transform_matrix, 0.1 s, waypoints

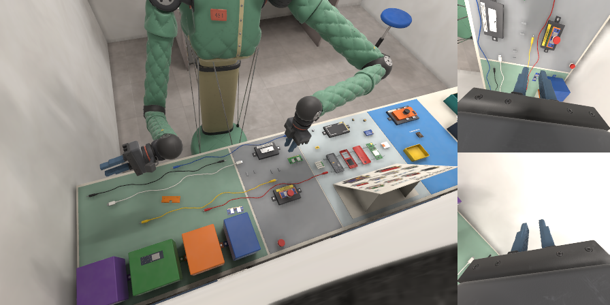R 715 -489 1272, 26 -97 -1, -26 -8 96, 22. L 647 186 1133, 15 -11 -98, 98 17 13, 22. Base. Camera 1081 -189 1949, -47 12 -87, 17 98 5
right matrix: 0.929 -0.262 0.259 0.715 0.246 -0.081 -0.966 -0.489 0.275 0.962 -0.011 1.272; gripper: 0.022
left matrix: -0.155 0.976 0.151 0.647 0.979 0.172 -0.108 0.186 -0.132 0.131 -0.983 1.133; gripper: 0.022
base: 0.000 0.000 0.000

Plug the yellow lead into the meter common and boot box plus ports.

right matrix: 0.874 -0.461 0.153 0.722 0.032 -0.259 -0.965 -0.481 0.484 0.849 -0.212 1.205
left matrix: -0.168 0.973 0.160 0.649 0.986 0.162 0.047 0.181 0.020 0.165 -0.986 1.089
